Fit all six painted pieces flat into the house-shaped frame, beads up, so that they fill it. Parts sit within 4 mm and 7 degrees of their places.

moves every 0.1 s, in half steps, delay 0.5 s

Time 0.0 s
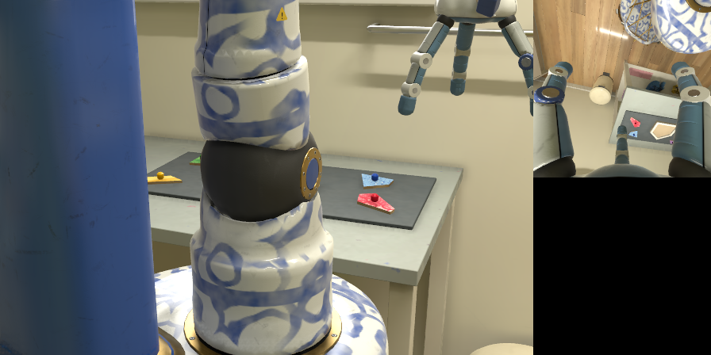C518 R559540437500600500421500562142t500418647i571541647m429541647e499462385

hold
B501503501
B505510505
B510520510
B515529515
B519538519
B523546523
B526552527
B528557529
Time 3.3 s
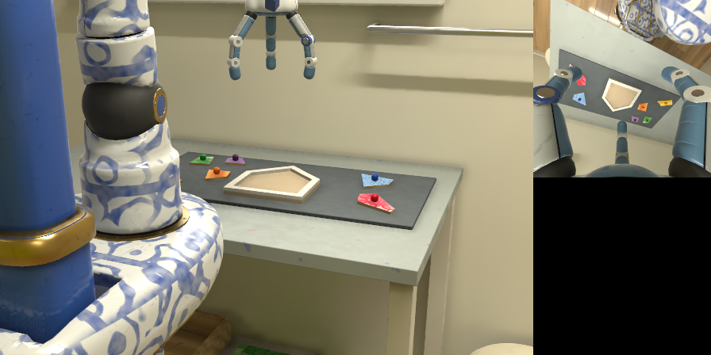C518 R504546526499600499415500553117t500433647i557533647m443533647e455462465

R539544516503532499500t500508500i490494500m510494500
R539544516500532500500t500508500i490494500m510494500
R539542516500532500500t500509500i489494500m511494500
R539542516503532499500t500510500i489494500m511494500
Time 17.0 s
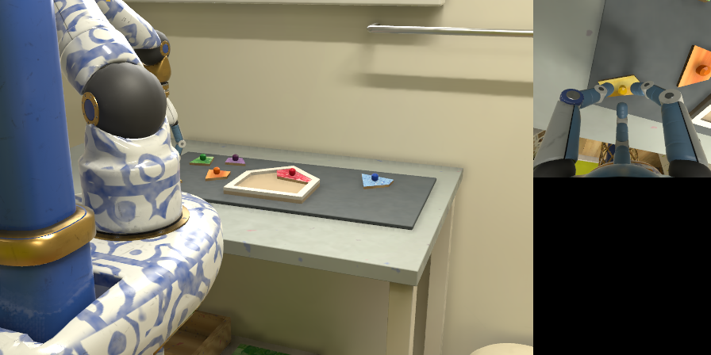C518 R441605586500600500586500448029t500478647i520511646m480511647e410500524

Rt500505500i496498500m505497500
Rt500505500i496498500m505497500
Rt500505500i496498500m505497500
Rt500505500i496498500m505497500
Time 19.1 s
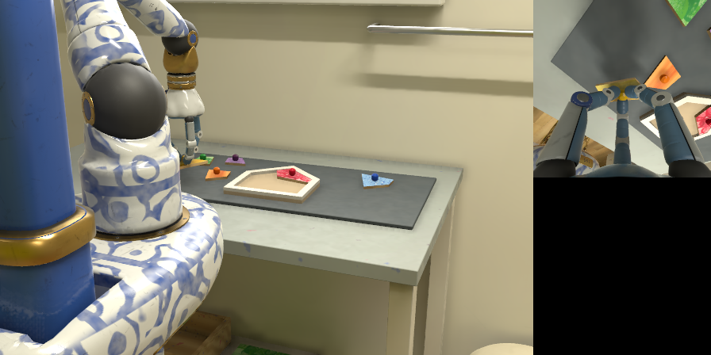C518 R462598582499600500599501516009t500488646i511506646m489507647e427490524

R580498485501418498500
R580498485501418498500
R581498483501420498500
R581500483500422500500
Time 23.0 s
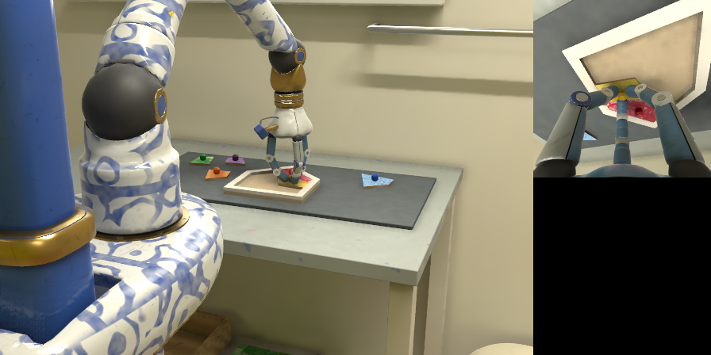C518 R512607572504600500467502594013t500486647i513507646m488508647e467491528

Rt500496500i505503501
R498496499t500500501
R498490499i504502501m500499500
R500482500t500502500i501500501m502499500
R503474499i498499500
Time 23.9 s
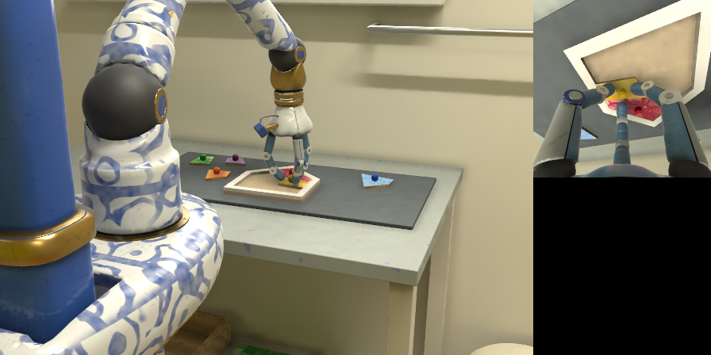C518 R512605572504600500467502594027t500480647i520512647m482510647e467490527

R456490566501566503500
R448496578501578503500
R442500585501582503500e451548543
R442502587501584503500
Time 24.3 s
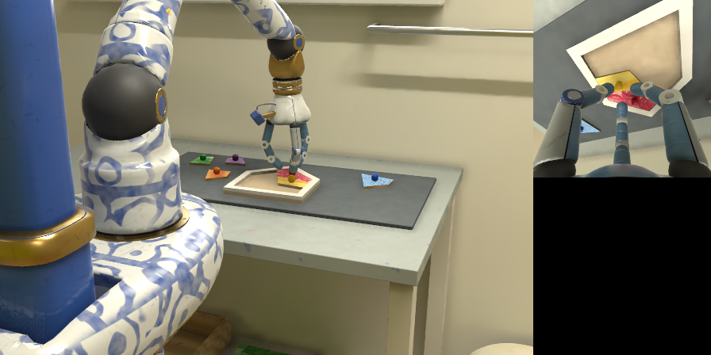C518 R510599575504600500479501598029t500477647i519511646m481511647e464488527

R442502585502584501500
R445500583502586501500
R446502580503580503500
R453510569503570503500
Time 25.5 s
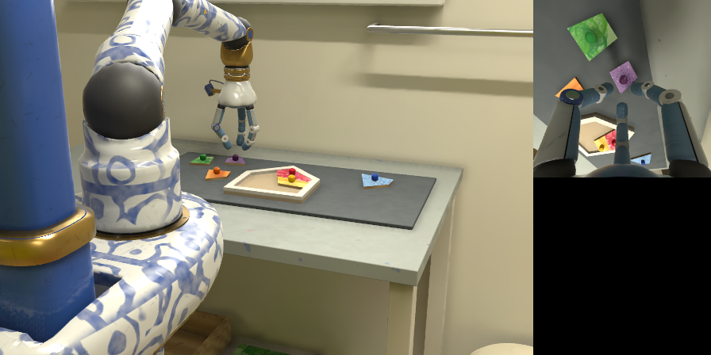C518 R481602619500600499595500530030t500477647i520512646m480511647e450519547

hold
hold
R497508501
R495518503
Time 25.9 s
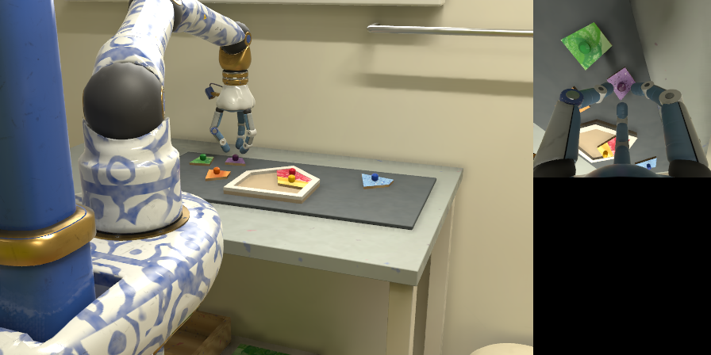C518 R481604619500600500596500528030t500477647i520512647m480511647e450521547

R497522503
R500520500500502500500t500503500i498498500m503498500
R501514498t500505500i496497500m504497500
R500510500t500505500m504497500
Rt500505500i496498500m505497500
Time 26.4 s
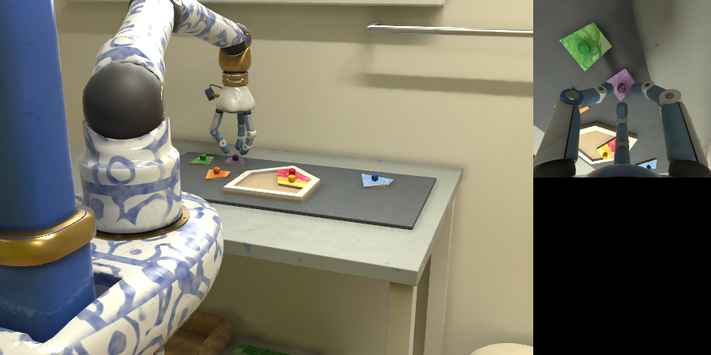C518 R480605620500600500596500528030t500477647i520512647m480511647e450522547

Rt500505500i496498500m505498500
Rt500505500i496498500m505498500
Rt500505500i496498500m505497500
Rt500500499i495497500m505497500
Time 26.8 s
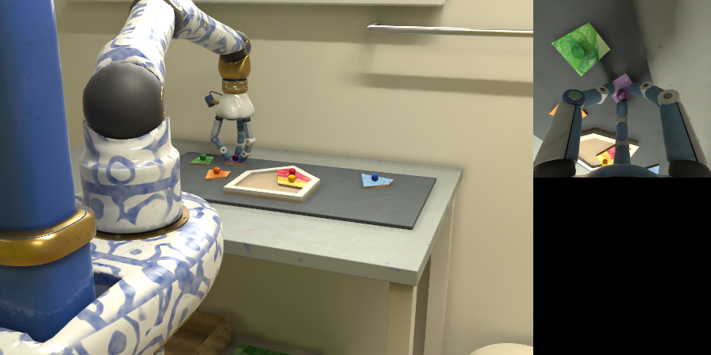C518 R480609620500600500596500527021t500482647i516509647m484509647e450524548

Rt500499499m500500499
R500500500t500506498i496498498m505497497
R500494500t500513495i489494493m512493493
R501482498500498500500t500518492i484490488m519489488
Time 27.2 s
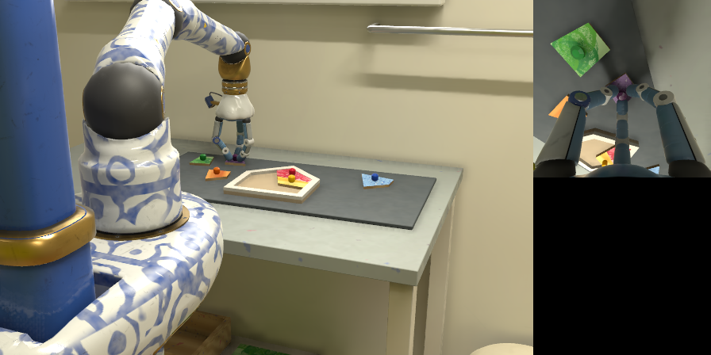C518 R480609620500600500596500527013t500486648i513507647m488507647e450524548

R504470493500488500500t500513494i487491491m516490491
R507464483500476500500m515490491
R515464471500460500500e490458484
R521470460501444498500t500513493i486491491m515489490
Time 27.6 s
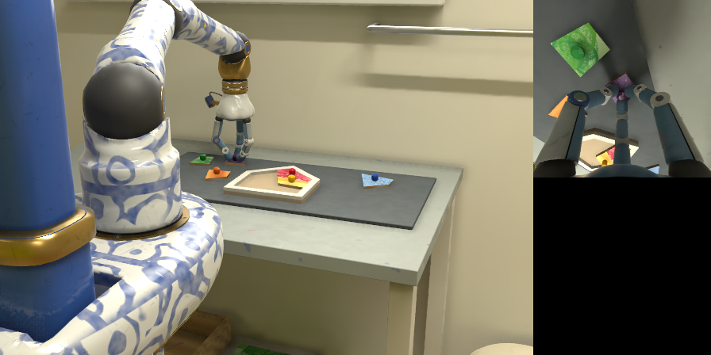C518 R480608620500600500596500527011t500487647i511507647m489507647e450523548

R526478451501428498500t500515493i484490490m517488489
R530486442500418500500t500516491i482489488m519487487
R531492441498414499500t500517491i481488487m520487486
R531496441498414499500
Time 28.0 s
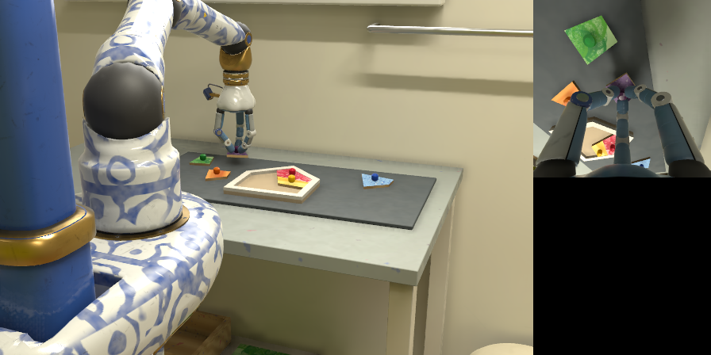C518 R483601615500600500587500549010t500487647i511507646m489507647e449516546

R530498442499414497500
R531498441499414497500
R531498441498414499500
R531498441498414499500e530466470
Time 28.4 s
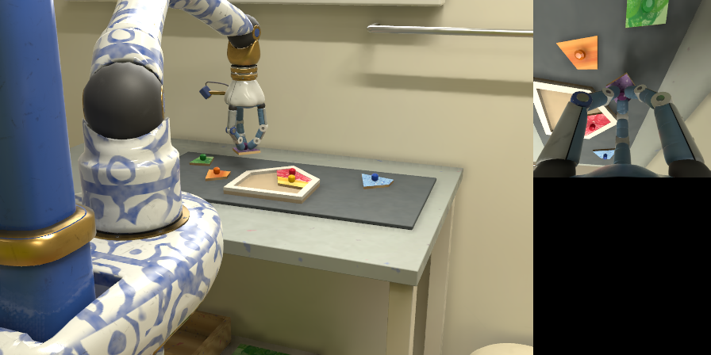C518 R488598605500600501551499586009t500488647i510507646m490507646e451504540

R533500441498414499500e530468470
R531498441498414499500e533470466
R530498442498414499500e536470465
R531498441498414499500e536472465
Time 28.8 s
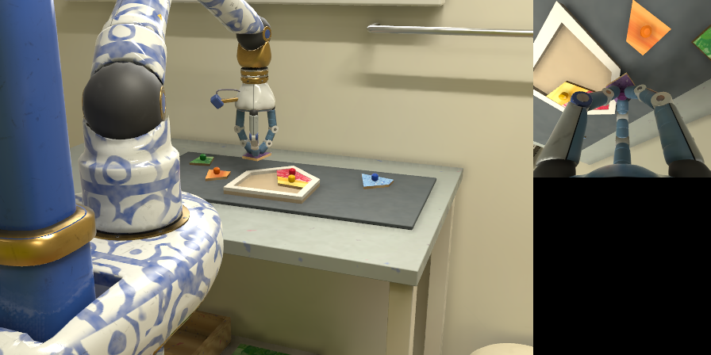C518 R495598592501600500490500600009t500488647i511507646m490507646e457494533

R531498441498416499500e536474465
R530500442498416499500e535478463
R529500448498424499500e532482466
R524500457500436500500e525486472
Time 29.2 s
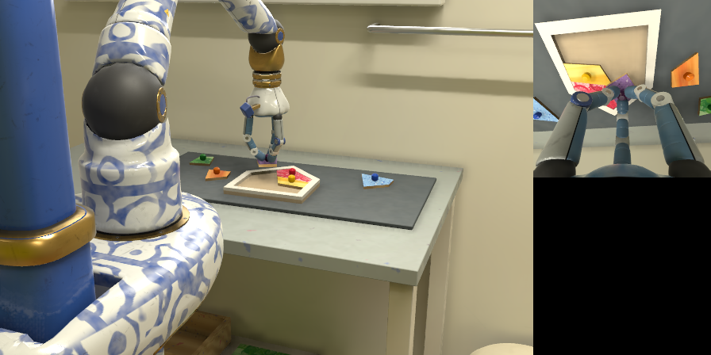C518 R501598579501600500432501574009t500488647i510507646m490507646e464487525

R518504468500454500500
R511508478498470499500
R506512487498482499500
R504512495
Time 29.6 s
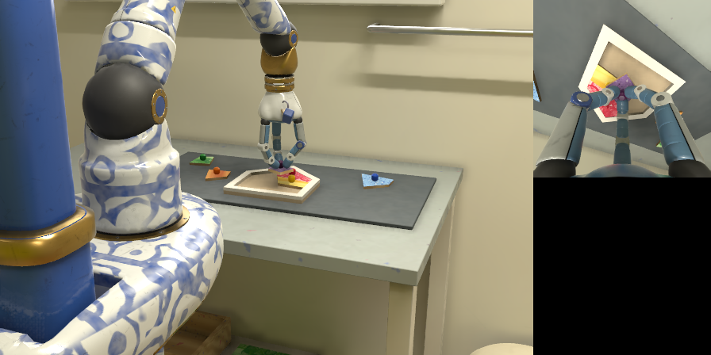C518 R507598567501600500402502522009t500488647i511507646m490507646e471482518

R503508497500498500500
R501504498500498500500
Ri482487487m519486486
hold
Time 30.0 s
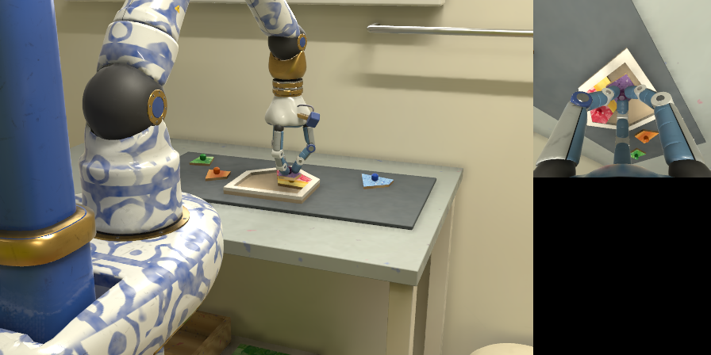C518 R510600562502600499400502496009t500488647i511507646m490507646e474481515

hold
hold
hold
R500510500503500497500
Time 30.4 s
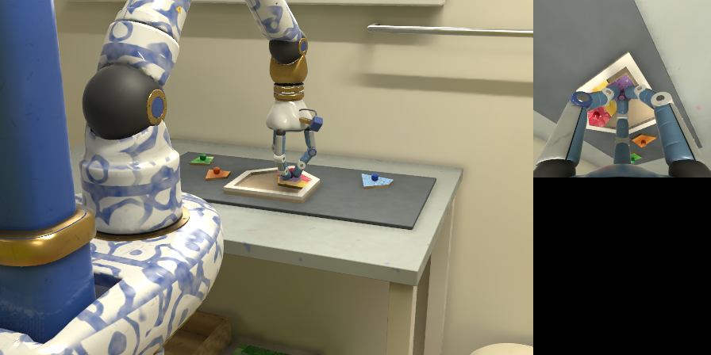C518 R510601561502600499400502494009t500488647i511506646m490507646e475481515

R501518498506500495500
R501520498505500497500
R501516498
R500514500
R498510499
R501506498
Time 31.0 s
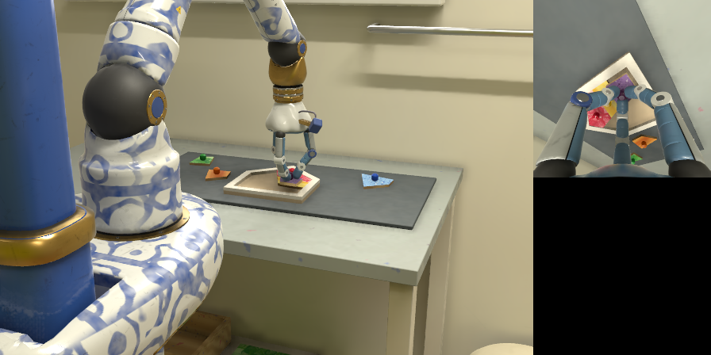C518 R510603561503600501400503494009t500487647i511506646m490507646e475482516

R503504499
R503504499
R502504501
R500502500
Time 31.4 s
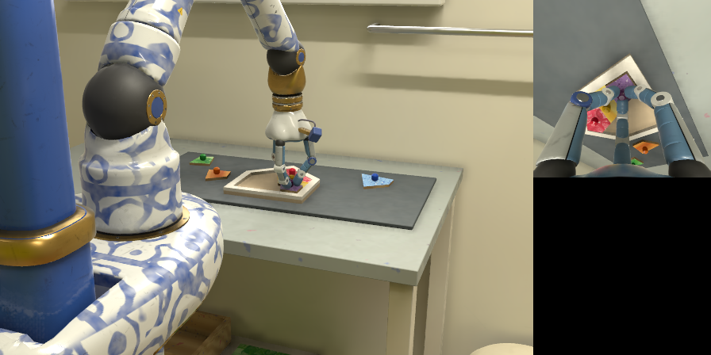C518 R511606561504600502400504494009t500487647i511506646m490507646e476483517

hold
hold
Rt500509496i490493494m510492494
Rt500501500i499500500m501500500
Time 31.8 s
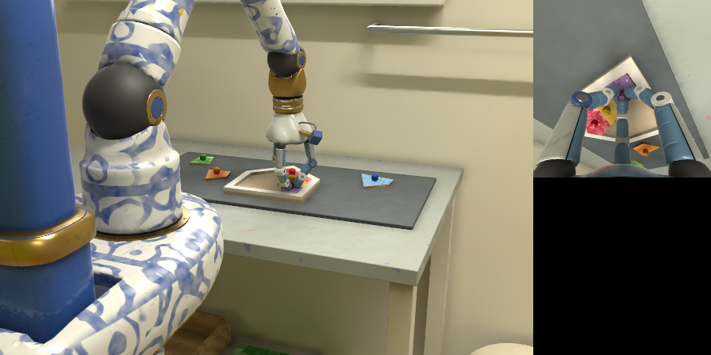C518 R511607561504600502400504494009t500488647i511506646m490507646e477483517

Rt500499500i501500500m499500500
Rt500498500i501501500m499501500
Rt500498499i502501499m498501499
Rt500497500i503501500m498501500
Rt500495500i505503500m495502500
Rt500495500i506503501m495502501
Rt500495500i506503501m494502501
hold
R500498500t500501500i504502502
R500492500i504502502
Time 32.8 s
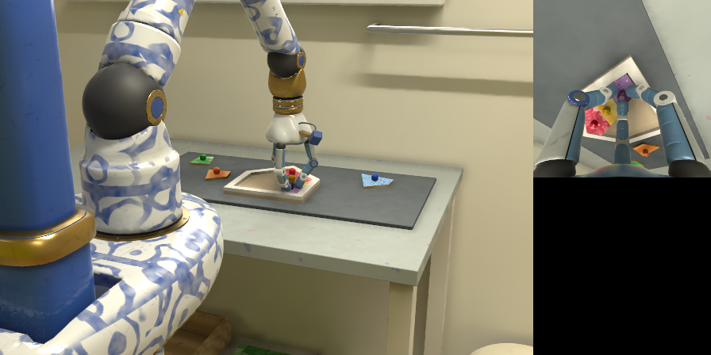C518 R511607561504600502400504494018t500483647i514509646m486509646e477483517

R500482500m499500500
R501474498i499499500m501500500
R508472502t500496500i500500499m499501500
R519472508
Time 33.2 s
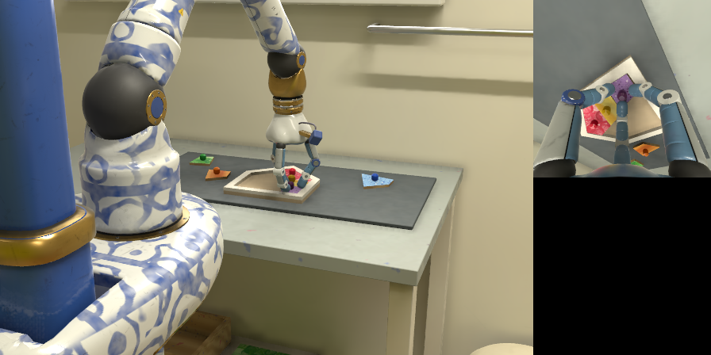C518 R511607561504600502400504494025t500479647i518510646m482510647e477483517

R539476516500504500500t500497500
R562482523499508502500
R581490529499510502500
R596496536499510502500
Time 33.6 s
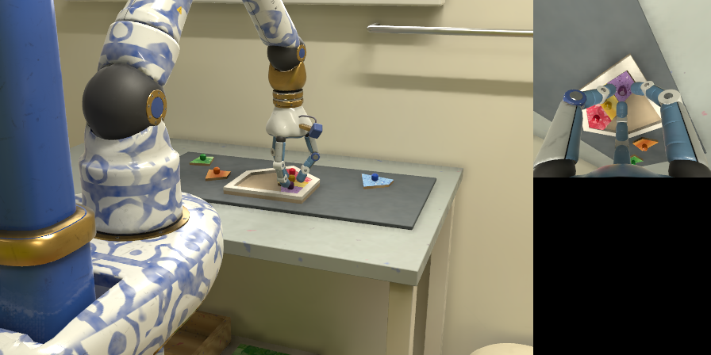C518 R511602561504600503400504494026t500480647i519511647m482510647e476481515

R603500540499510502500
R605500541499512502500
R598502537499512502500
R584508532500510500500
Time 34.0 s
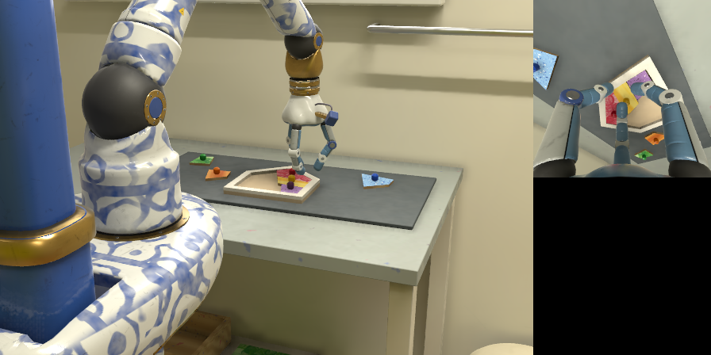C518 R526598567503600502400503500029t500477647i520511646m481511647e481485516

R567516527502508501500
R547520519
R530520511503502499500
R515516507501502498500
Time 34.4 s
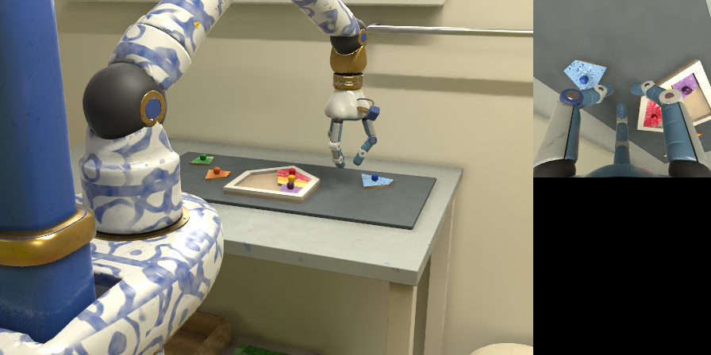C518 R547599575500600500400500508030t500477647i520511646m480511647e494499523

R508510502
R502506501
hold
hold
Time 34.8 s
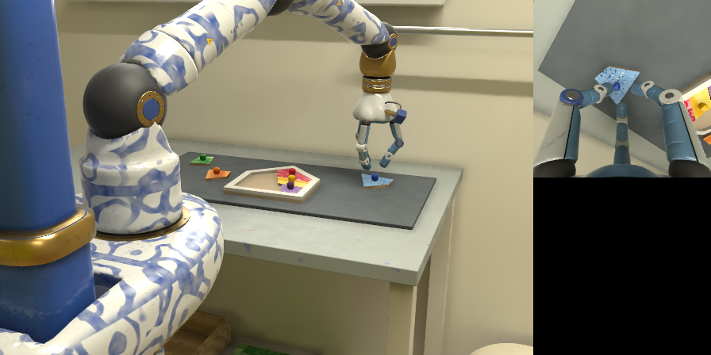C518 R556603579500600500401500511030t500477647i520511646m480511647e501511525

R500500500
hold
hold
hold
